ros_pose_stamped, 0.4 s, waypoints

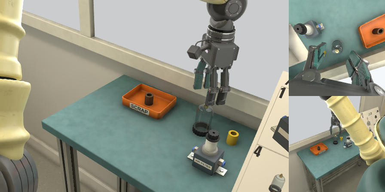R 461 -626 935, -1 0 -100, 98 21 0, 70. Camera -217 -425 1353, 84 -4 -54, -1 -100 5
pose: {position: {x: 0.4606, y: -0.6257, z: 0.9345}, orientation: {x: -0.627, y: -0.779, z: 0.000, w: 0.003}}
gripper: {position: 0.0696}

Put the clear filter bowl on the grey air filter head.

pose: {position: {x: 0.4611, y: -0.6253, z: 0.8242}, orientation: {x: -0.628, y: -0.779, z: -0.001, w: -0.001}}
